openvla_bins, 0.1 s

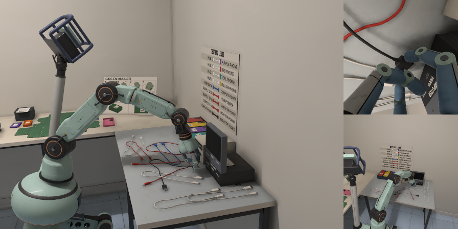R 105 248 1480, 26 94 24, 94 -18 -30, 26, tips 0 28 100, 15 6 138, -16 6 138. Base. Camera 710, -2 -95 -30

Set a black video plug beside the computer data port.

128 131 129 128 128 128 19 128 128 128 128 128 128 128 128 128 128 128 128
